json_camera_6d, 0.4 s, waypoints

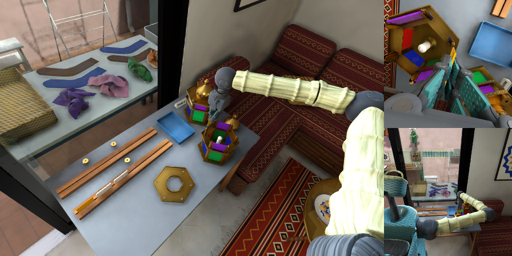R 105 -54 1007, -13 62 77, -72 -59 36, 2. Base. Camera 948, 13 -62 -77
{"arm": {"position": [0.105, -0.054, 1.007], "rotation": [-0.682, 0.509, -0.525, -0.720, -0.593, 0.361], "gripper": 0.002}, "base": [0.000, 0.000, 0.000]}

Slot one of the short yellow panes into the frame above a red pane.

{"arm": {"position": [0.105, -0.053, 1.010], "rotation": [-0.683, 0.510, -0.523, -0.720, -0.593, 0.361], "gripper": 0.000}, "base": [0.000, 0.000, 0.000]}
